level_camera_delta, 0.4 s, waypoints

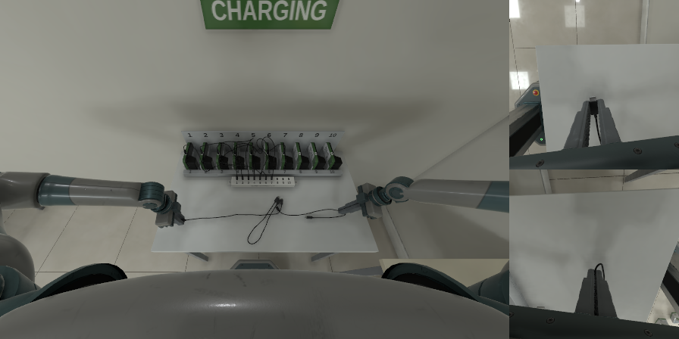R 398 752 278, -34 94 6, -18 -1 -98, 2. L -329 758 237, 1 100 0, -13 0 99, 15. Base. Head 0 56. Camera 804, 0 83 56, 100 0 0

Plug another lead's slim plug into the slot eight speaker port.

R512500500500500500498 L490500501500500500493 B500500500
